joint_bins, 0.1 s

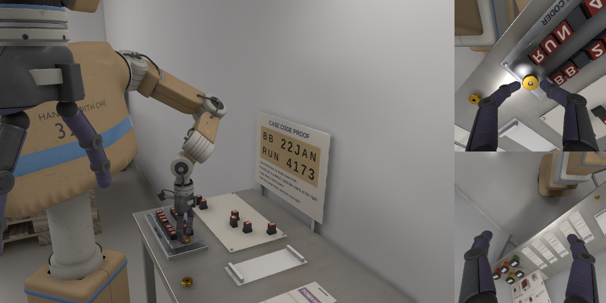R joints 160 36 -146 104 -76 48 47, 338 -372 480, 0 0 -100, 0 100 0, 126, tips 0 -74 146, 0 74 147. L joints 54 42 -102 121 -70 -41 76, 195 257 53, 0 0 -100, -3 100 0, 32, tips 0 25 146, 0 -24 147. Torso joints 705. Base. Camera 580 -618 630, -26 92 -30, 96 28 0

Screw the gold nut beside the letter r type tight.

128 128 128 128 128 128 128 255 128 128 128 128 128 128 128 128 127 127 129 128 160 65 128 128 128 128 128 128 128 128 128 128
